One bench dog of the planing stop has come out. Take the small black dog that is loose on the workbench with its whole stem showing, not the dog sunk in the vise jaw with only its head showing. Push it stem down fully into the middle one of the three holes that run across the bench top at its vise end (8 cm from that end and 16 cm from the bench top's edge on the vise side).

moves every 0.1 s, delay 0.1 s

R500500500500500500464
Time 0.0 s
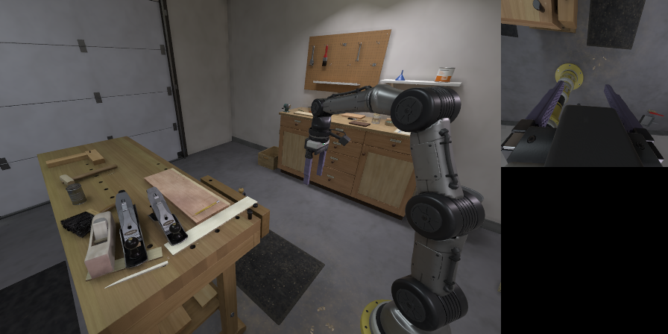C526 R555592415500600500570500572080e578518346

R491502500500507500500
R478505501500518500500
R465510502500529500500
R455513502500537500500
R449516502500542500500
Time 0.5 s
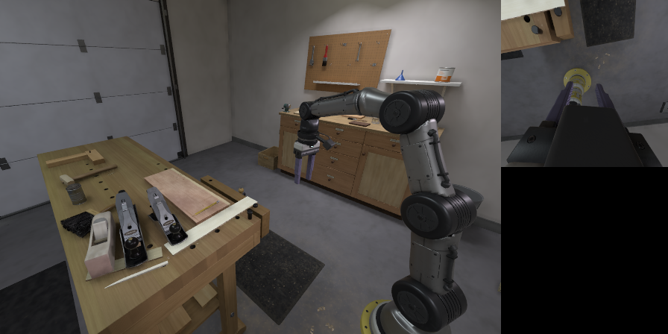C526 R544596415501600500589500545044e574520349

R448517503500544501500
R449518503500544501500
R450520502500544501500
R451523502500544501500
R453526502500543500500
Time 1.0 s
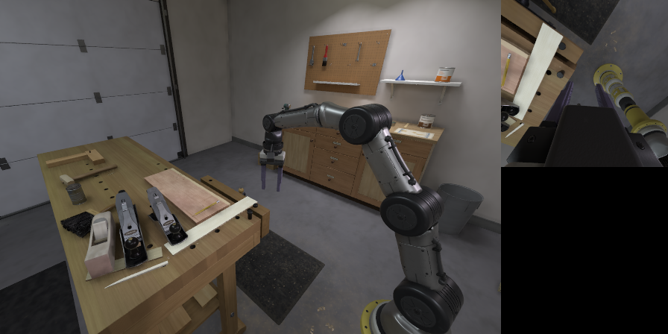C526 R516606416500600500594500466044e559528357

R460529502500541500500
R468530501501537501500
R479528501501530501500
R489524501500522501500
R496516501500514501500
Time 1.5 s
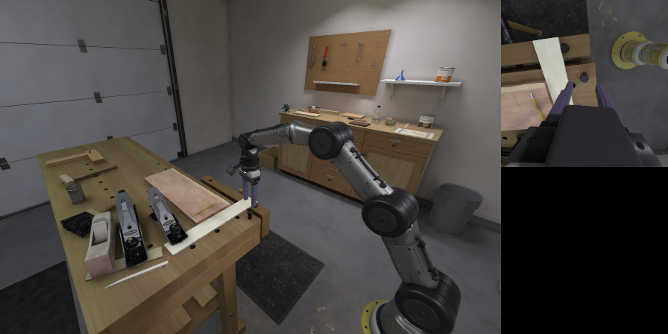C526 R499621417500600500552500415044e545539364

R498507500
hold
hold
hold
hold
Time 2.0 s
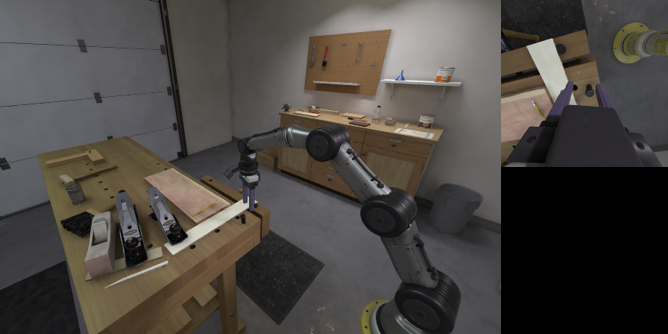C526 R498624417500600500545500411044e544540365

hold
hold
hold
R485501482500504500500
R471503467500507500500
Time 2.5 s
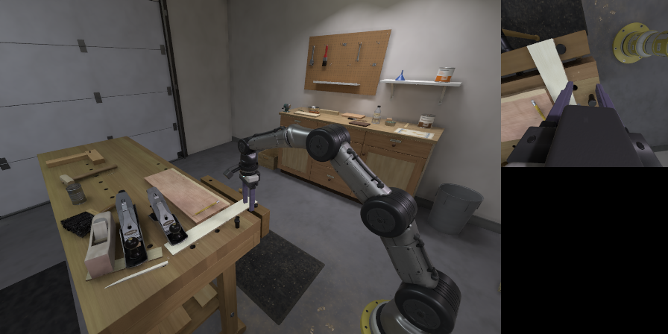C526 R497624416500600500544500410044e544540365

R473504469500506500500
R483505480500504500500
R492504490
hold
hold
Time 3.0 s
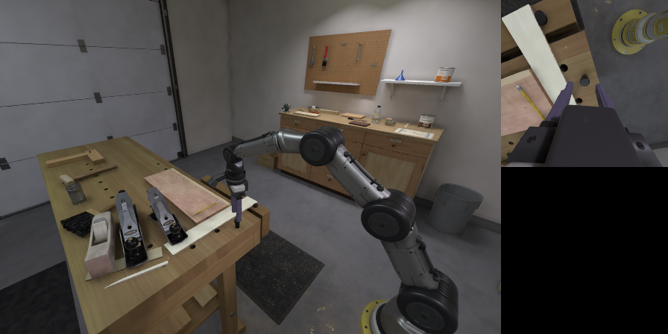C526 R487626404500600500537501407044e539540358

hold
R499507500
R499514501
R500515500
R500510500
R500505500
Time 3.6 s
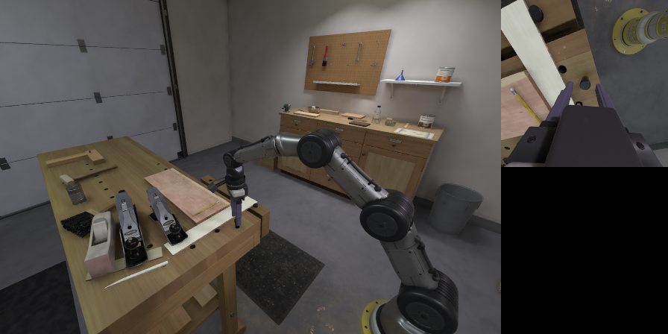C526 R487631405500600500537500407044e538541359

hold
hold
R500500500500500500460
R500500500500500500460
R500500500500500500460
R500500500500500500473
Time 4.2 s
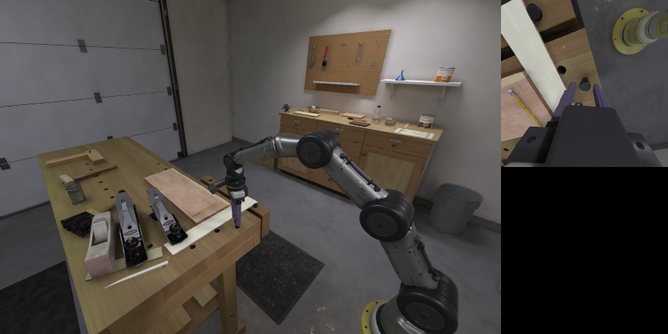C526 R487632405500600500537500407027e538542359

hold
hold
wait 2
R499496500500489500500
R497493499500476500500
R492492497500466499500
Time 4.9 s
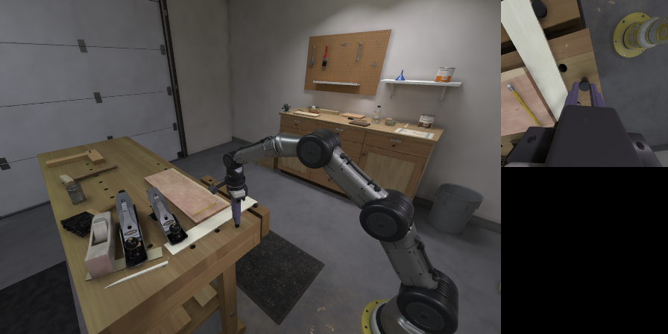C526 R486630404499600500553500415021e538542359

R489493497500460499500
R487495496500458500500
R486497496500458500500
R486498496500458500500
R486499496500458500500
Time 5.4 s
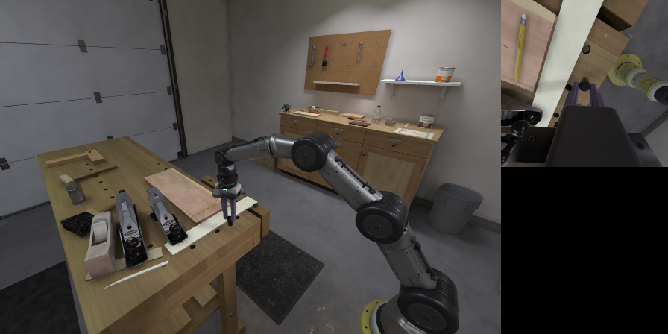C526 R480628403500600500595500469021e535543359

R486500496500457500500
R487500496500457500500
R486500496500458500500
R486500496500459500500
R489501497500465500500
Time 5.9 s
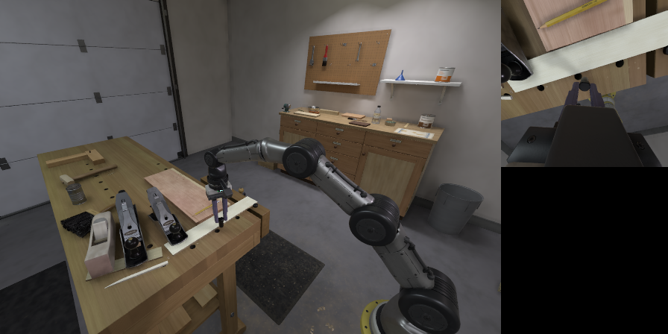C526 R472628400500600500588500547021e530547358

R492501498500474500500
R495501498500486500500
hold
hold
hold
R501505500
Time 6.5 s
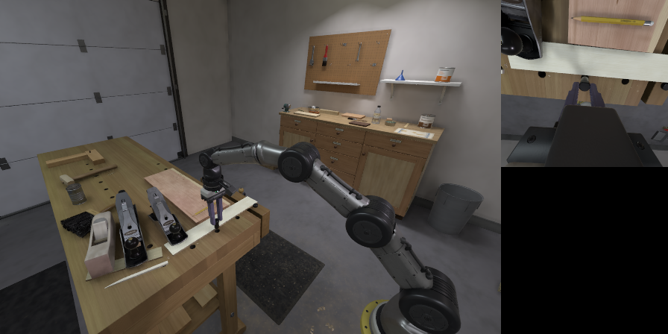C526 R469628399500600500569500573021e527549358

R501511500
R500513500
R500513500
R501514500
R501515500
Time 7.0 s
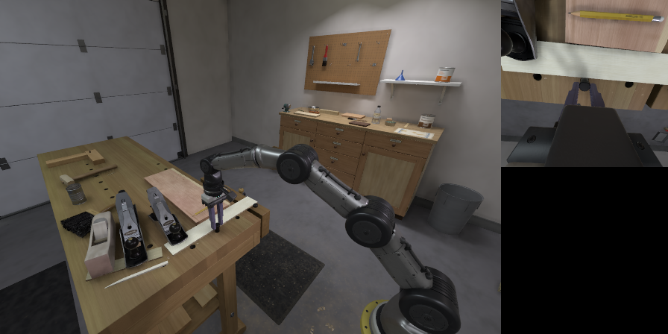C526 R469634399500600500569500572021e527551358

R500513500
R500510500
R500505500
hold
hold
R500502500500500500510
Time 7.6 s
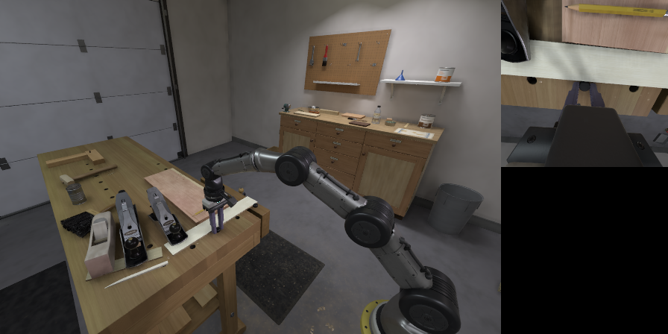C526 R470638399500600500569500572021e526552359

R500500500500500500523
hold
hold
hold
R500498500
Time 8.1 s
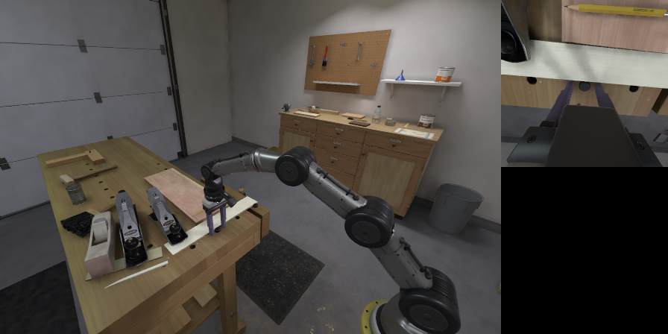C526 R470638399500600500569500572044e526552359

R501486499
R502471498
R505459496
R511455492
R517458488
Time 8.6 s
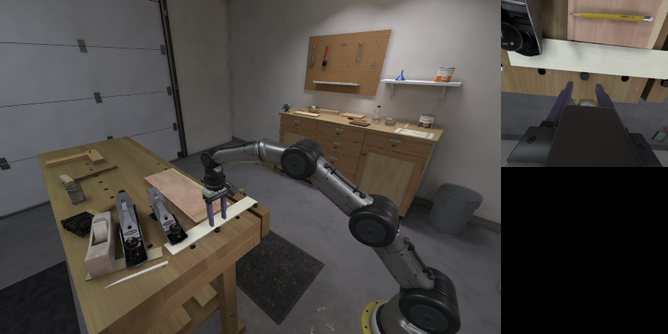C526 R471625398500600500569500572044e529547357

R519466487
R512481491
hold
hold
hold
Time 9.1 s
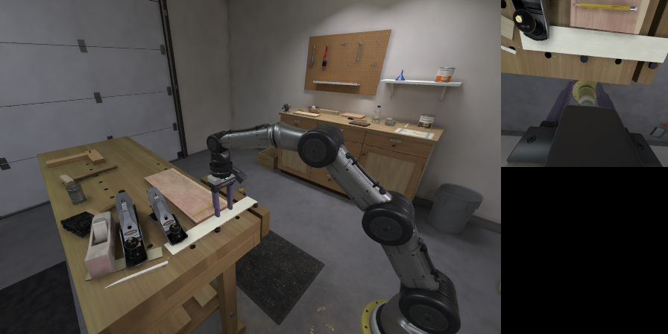C526 R477613394500600500569500572044e536537352

hold
hold
hold
hold
hold
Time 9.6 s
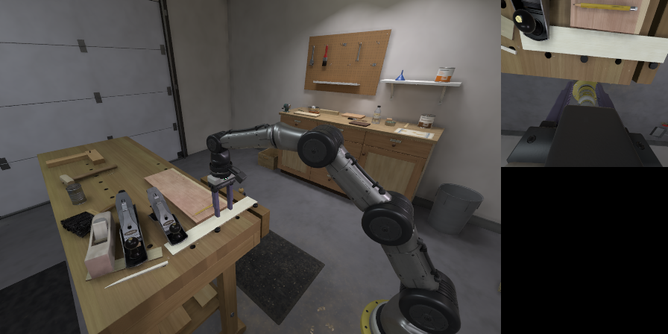C526 R477613394500600500569500572044e536538352

hold
hold
hold
hold
hold
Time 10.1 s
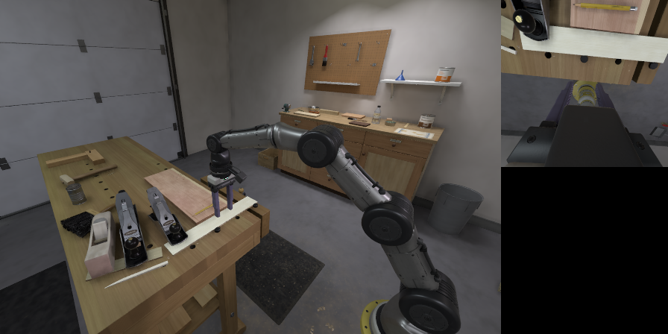C526 R477613394500600500569500572044e536538352

done
